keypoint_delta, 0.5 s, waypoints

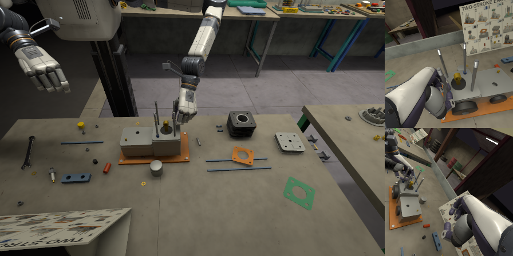R -366 339 453, 20 97 -16, 74 -26 -63, 10, tips 18 30 106, 18 65 108, 6 44 74, -10 40 66, -22 39 59. L -48 500 508, -41 91 -11, -25 0 97, 0, tips 18 -35 106, 20 -54 108, 7 -44 69, -10 -40 61, -21 -39 55. Base. Camera 626, 3 72 69, 100 -5 0

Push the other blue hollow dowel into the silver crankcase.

R500499500498502504505499498t500500500i500500499m500500500r500500499l500500500 L500506500500500500500500500t500495498i501506497m500500495r500500496l500499497
